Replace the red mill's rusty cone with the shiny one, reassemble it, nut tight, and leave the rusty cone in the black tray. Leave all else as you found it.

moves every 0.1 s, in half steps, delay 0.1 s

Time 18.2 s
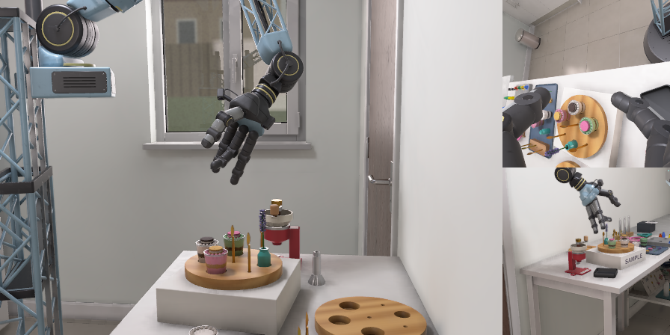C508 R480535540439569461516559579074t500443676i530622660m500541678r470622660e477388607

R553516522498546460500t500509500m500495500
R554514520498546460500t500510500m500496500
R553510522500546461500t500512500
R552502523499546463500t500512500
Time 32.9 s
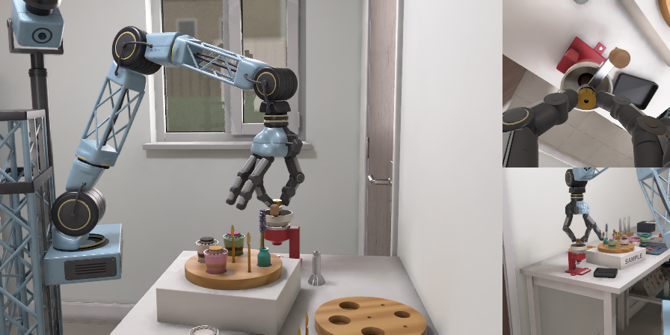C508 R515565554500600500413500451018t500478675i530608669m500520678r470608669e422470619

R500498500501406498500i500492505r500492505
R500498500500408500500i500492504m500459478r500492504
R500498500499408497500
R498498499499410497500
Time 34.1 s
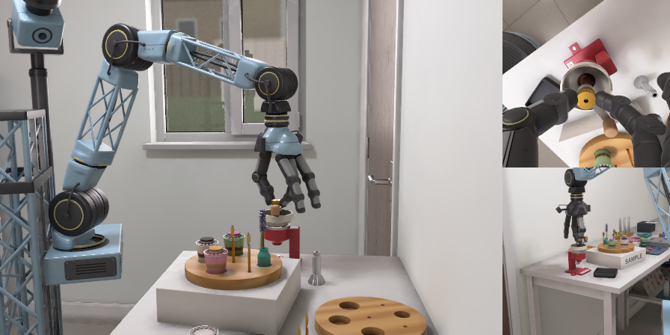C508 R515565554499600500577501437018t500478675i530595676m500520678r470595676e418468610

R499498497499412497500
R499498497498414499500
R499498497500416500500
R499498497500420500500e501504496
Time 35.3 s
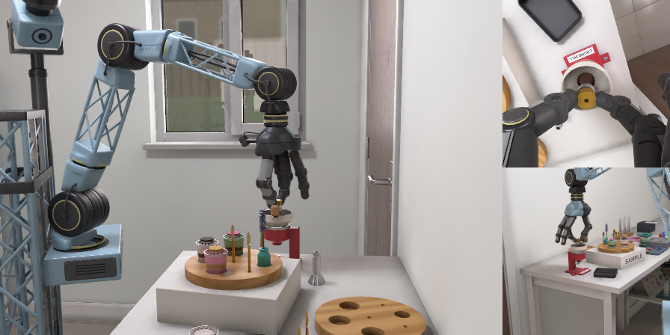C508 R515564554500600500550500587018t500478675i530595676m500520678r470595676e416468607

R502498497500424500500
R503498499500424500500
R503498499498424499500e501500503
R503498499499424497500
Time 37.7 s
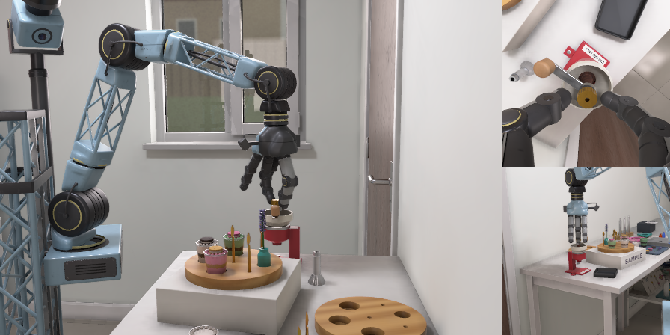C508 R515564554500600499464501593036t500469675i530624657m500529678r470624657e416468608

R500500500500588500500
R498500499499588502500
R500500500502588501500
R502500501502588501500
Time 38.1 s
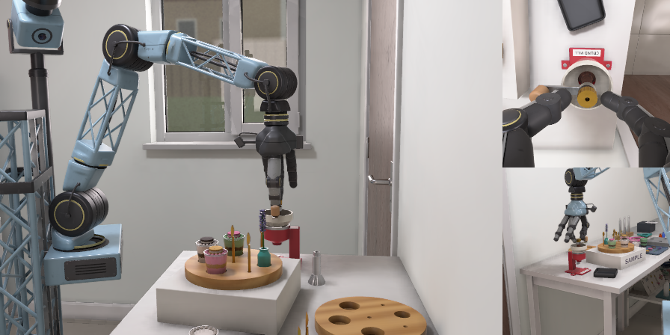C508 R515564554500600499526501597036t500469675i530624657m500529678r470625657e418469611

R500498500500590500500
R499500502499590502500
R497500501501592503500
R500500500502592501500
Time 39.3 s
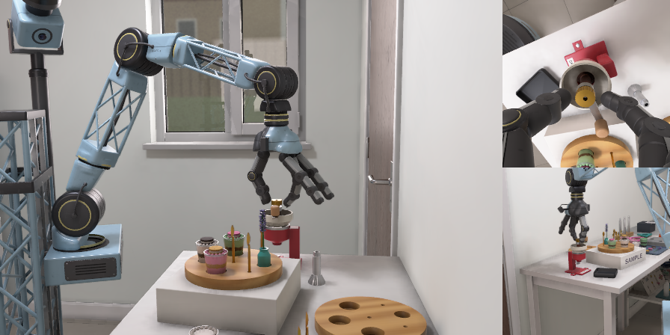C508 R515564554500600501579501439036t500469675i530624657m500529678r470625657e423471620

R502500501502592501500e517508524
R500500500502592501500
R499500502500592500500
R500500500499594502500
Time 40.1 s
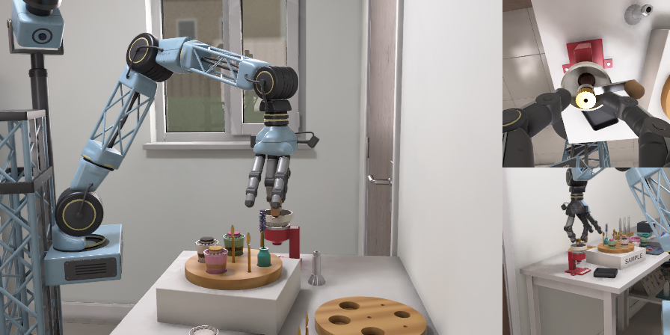C508 R515564554500600501459501409036t500469675i530624657m500529678r470625657e430474629

R501500503499596502500
R500500500501596503500
R501500498502596501500
R501502498500596500500t500501500m500498500e536528539
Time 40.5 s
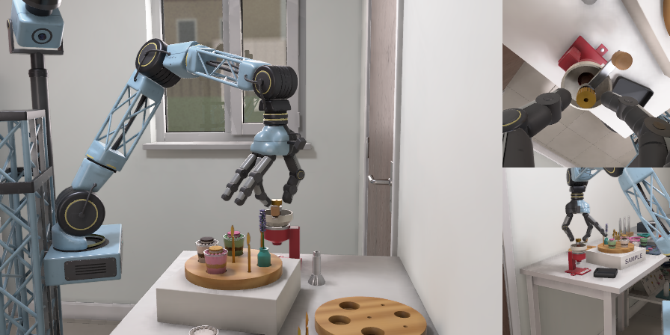C508 R515564554500600500410500456036t500469675i530624657m500529678r470625657e435477636

R500500500500582500500t500504500m500495500
R502500501500564500500t500508500m500491500
R500500500502536501500t500510500m500495500
R498500499t500499500m500499499
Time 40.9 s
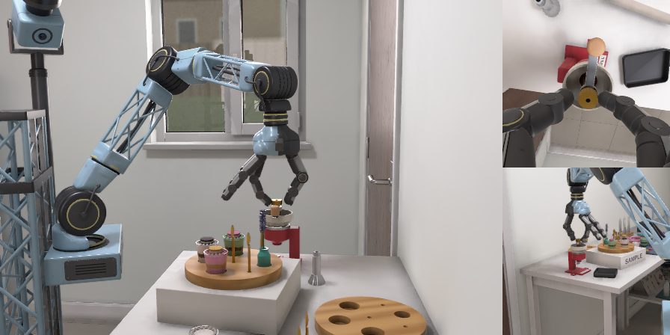C508 R515564554501600500400501510025t500475676i530624657m500524679r470625657e442483644

Rt500500499i500498502m500495497r500498502
Rt500503498i500493506m500487495r500494505
Rt500510496m500480493r500493506
Ri500492506r500492506
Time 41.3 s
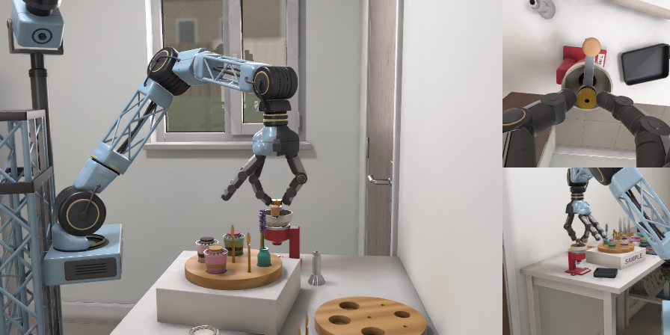C508 R515564554500600500401500510021t500477674i530619662m500521677r470620661e442483643

Rt500509497i500492506m500481493r500492506
Ri500492506m500481493r500492506
Ri500492505r500492505
Ri500492505r500492505
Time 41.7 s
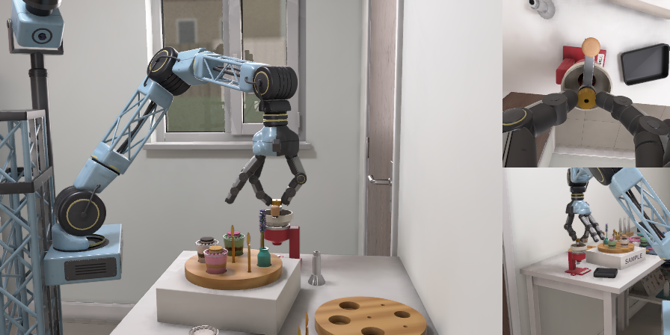C508 R515564554500600500401500510020t500478674i530611668m500521677r470612667e442483643

Ri500492505r500492505
Ri500492505r500492505
R502498501498490499500i500493504r500492505
R502498501498468499500i500496502r500492504
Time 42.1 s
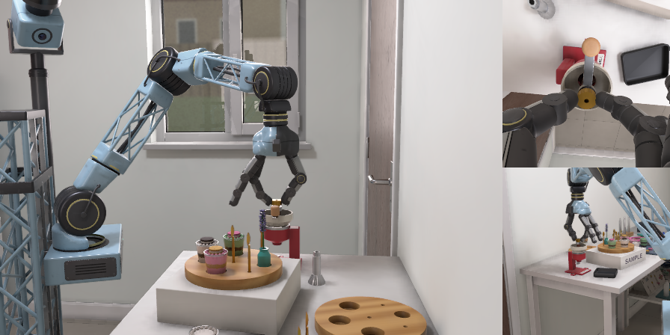C508 R515564554500600500400500510020t500478674i530602674m500521677r470602673e442483643

R502498501500442500500
R503498499500418500500i500498501
R502498501498404499500
R502498501499400497500
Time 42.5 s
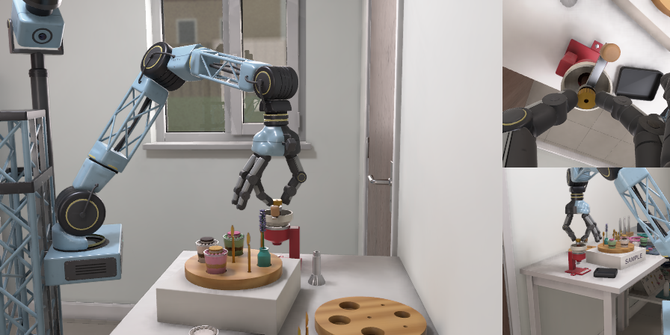C508 R515564554500600500406500466020t500478674i530598675m500521677r470596676e438480639

R500498500501402498500
R500498500500404500500e475484469
R500498500498404499500
R500498500498404499500
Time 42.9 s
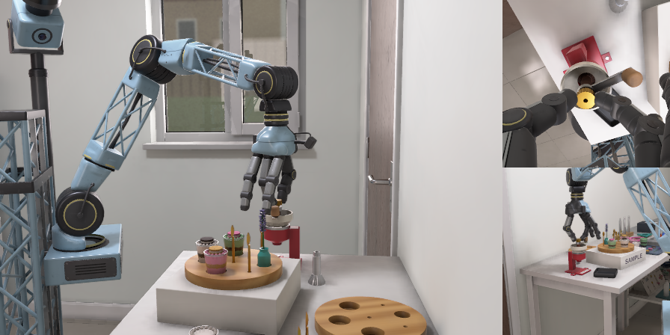C508 R515564554500600500450500413020t500477674i530598676m500520677r470596676e432475632

R500498500501404498500
R500500500501406498500
R499498502501406498500
R497498501498408499500
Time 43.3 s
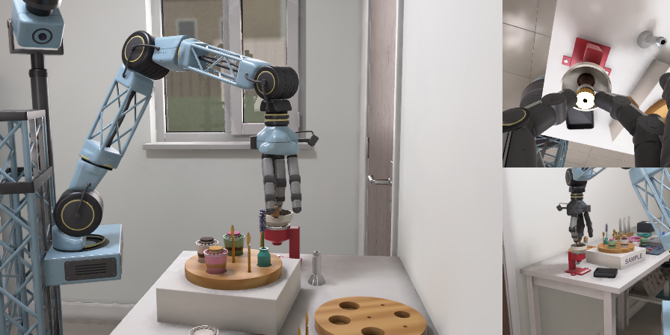C508 R515564554500600501516501401020t500476675i530597676m500519677r470596676e427472626

R498498499498408499500
R498498499498408499500e490494486
R498498499500408500500
R498498499500408500500
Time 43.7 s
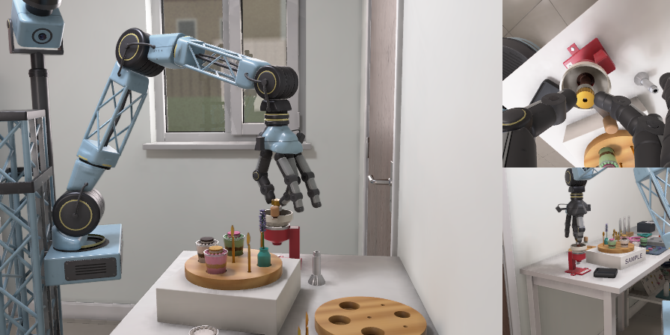C508 R515564554500600500573500432020t500476675i530597676m500519677r470596676e424471621

R497498498501408498500
R498498499499408497500
R499498497498410499500
R499498497498410499500
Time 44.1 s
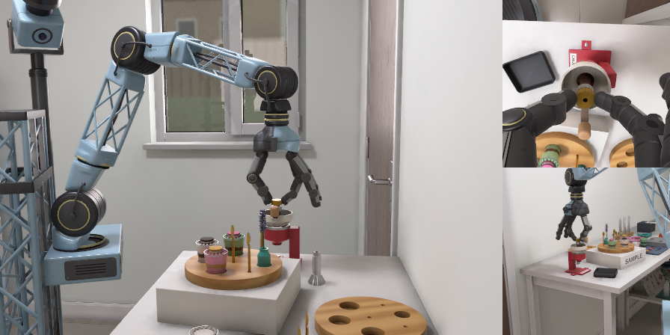C508 R515564555500600500600500491020t500476675i530597676m500519677r470596676e422470618

R499500497500408500500
R499498497500408500500
R501498496500408500500
R501498496499410497500
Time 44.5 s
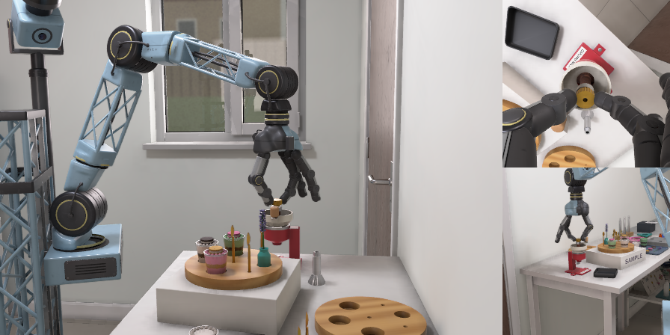C508 R515564555499600500584501554020t500476675i530597676m500519677r470596676e420469615

R501500496499412497500
R499498497499412497500
R501500496500412500500
R501498496500412500500
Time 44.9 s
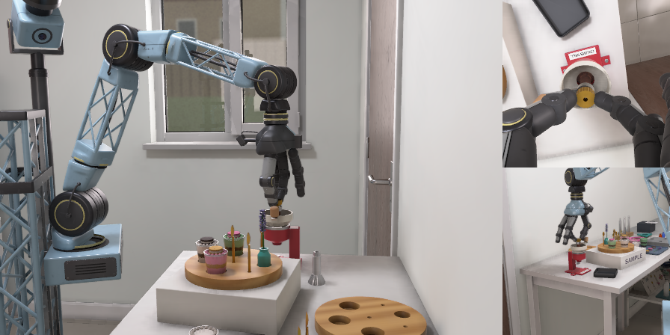C508 R515564555500600500535500594020t500476675i530597676m500520677r470596676e418468612

R502500497500412500500e499500494
R501498498499412497500
R501500498499412497500
R501498498501412498500
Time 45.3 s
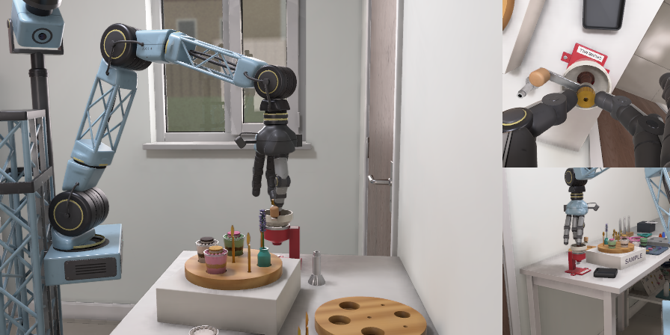C508 R515564554500600499473501596020t500477674i530597676m500520677r470596676e417468610

R503498499500414500500t500507498m500486495r500499500
R503500499498424499500t500502499m500495498
R503498499498440499500t500499500m500501500r500501500
R503500499500466500500r500501500
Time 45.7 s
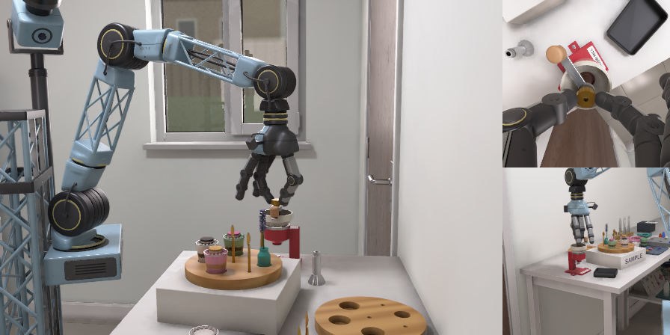C508 R515563554500600499422501563022t500476675i530597676m500522678r470595676e415468607

Rt500499500
R500500500t500498500m500499500
Rt500496500m500501499
Rt500496500m500503499
Rt500498500m500503499
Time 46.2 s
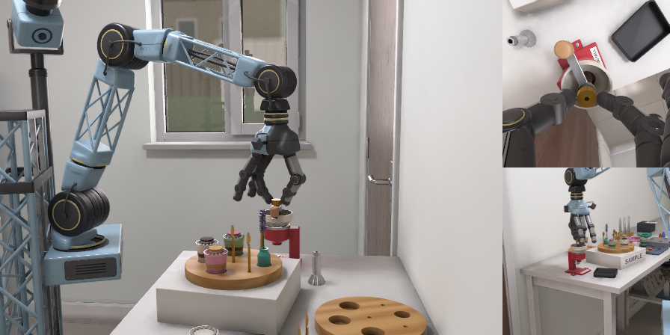C508 R515563554500600499419500559026t500474675i530597676m500523678r470596676e415468607

R500500500500502500500m500502500
R500500500500520500500t500499501i500513492m500503501r500514492
R500500500500544500500t500498501i500516490r500517490
R500500500500566500500t500498501i500516490r500520487
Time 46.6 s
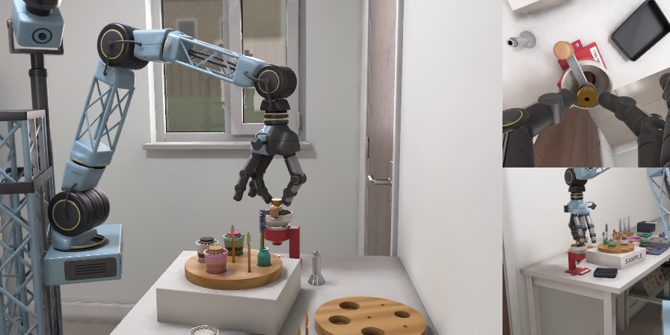C508 R515564554500600499422500563031t500472675i530600674m500526677r470598675e416468607

R500500500500580500500t500498500i500515489r500515489
R500500500500588500500t500498500i500512491r500512491
R500500500502588501500i500509493m500501500r500508494
R500500500502588501500
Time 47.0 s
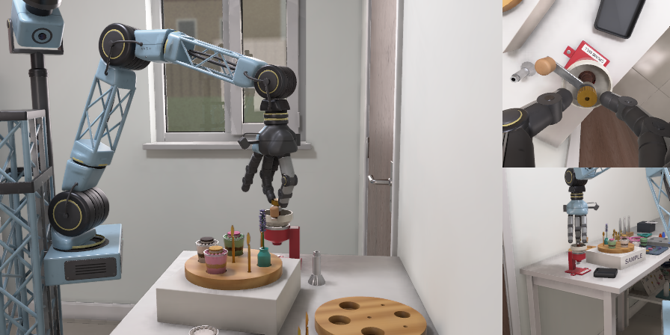C508 R515564554500600499465501594034t500470675i530620661m500528678r470620661e416468609

R500500500501588503500r500501499
R498498499499588502500e509502518
R500500500500588500500
R499500502500588500500r500501499
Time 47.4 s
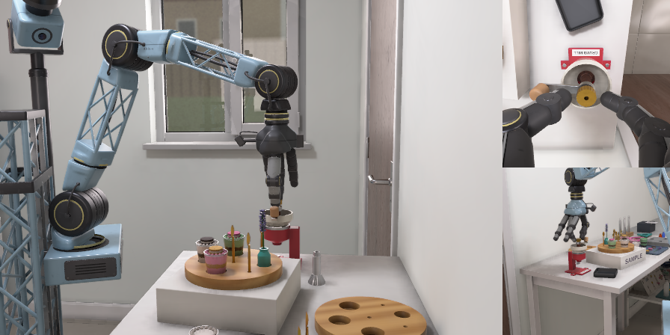C508 R515563554500600499535501594036t500469675i530624657m500529678r470624658e418469612

R500500500502588501500
R500500500501588503500i500500499
R500500500501590503500
R500500500500592500500i500501499
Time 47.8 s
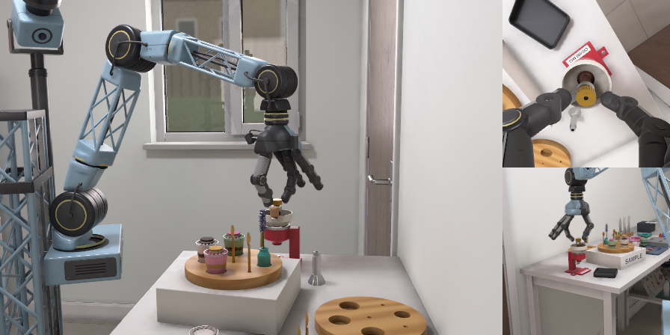C508 R515563554499600500579500561036t500469675i530624658m500529678r470625657e420469614

R500498500500592500500i500503497
R500498500500592500500i500503497
R500500500500592500500i500505496
R500500500502590501500i500503497e513506521
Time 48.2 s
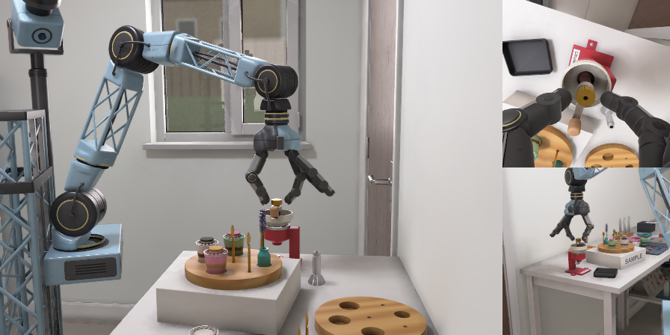C508 R515563554500600500600500500036t500469675i530621660m500529678r470625657e421469617

R500500500502590501500
R502500501501592503500i500504496
R498500499499592502500i500503497
R500500500500592500500
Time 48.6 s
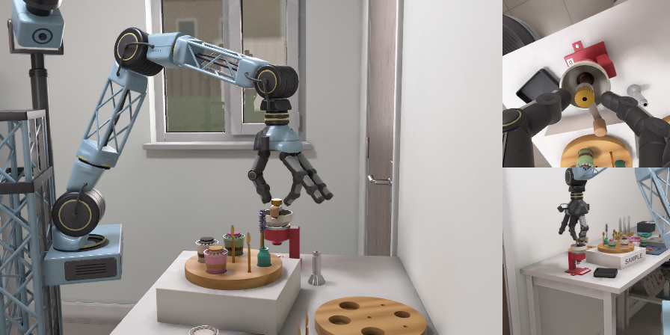C508 R515563554500600501579501439036t500469675i530620661m500529678r470625657e424471620

R500500500500592500500
R500500500502592501500i500503497
R500500500502592501500e518510527
R500500500500594500500i500503497
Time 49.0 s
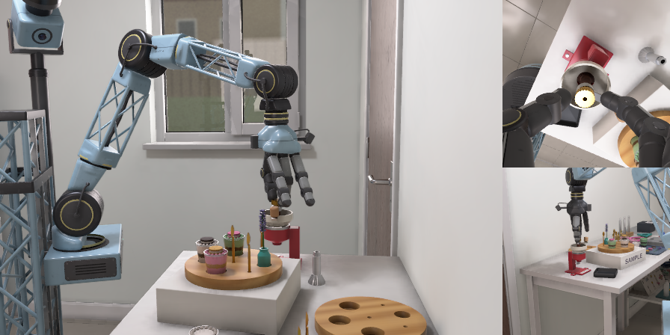C508 R515563554500600501517501401036t500469675i530619662m500529678r470625657e427472626

R500500500499594502500i500503497
R500500500501594503500i500506494
R500500500502596501500
R500500500500596500500
